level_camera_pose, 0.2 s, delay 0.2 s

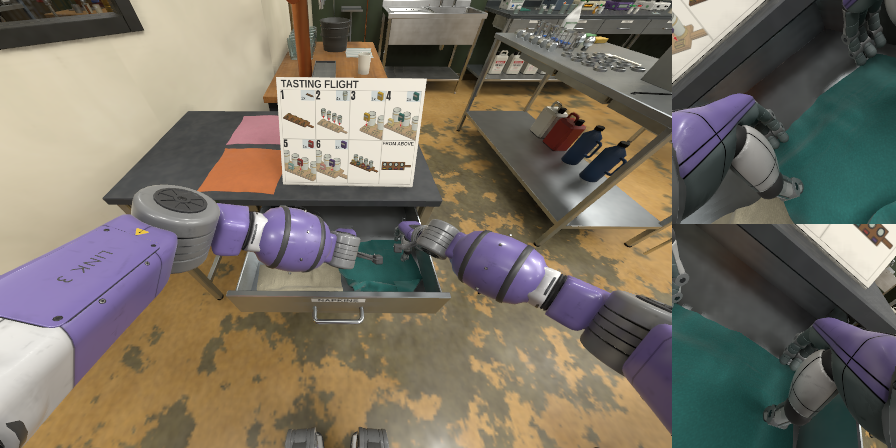R 205 588 398, 0 100 2, -2 -2 100, 58, tips 15 10 124, 21 83 126, 4 83 125, -13 84 121. L 35 589 371, 0 100 2, -7 2 -100, 50, tips 15 -14 124, 21 -80 125, 4 -79 126, -12 -80 122. Base. Head 0 50. Camera 1331, 0 77 64, 100 0 0
R551647349500600502498498600058t500500500i500500500m500500500r500500500 L509647343500600502493502400050t500500500i500500500m500500500r500500500 B500500500 E500500

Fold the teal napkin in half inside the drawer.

R551648350500600502498498600067t500496500i500505499m500504500r500505500 L509648344500600501499501400066t500508500i500492500m500492500r500491500
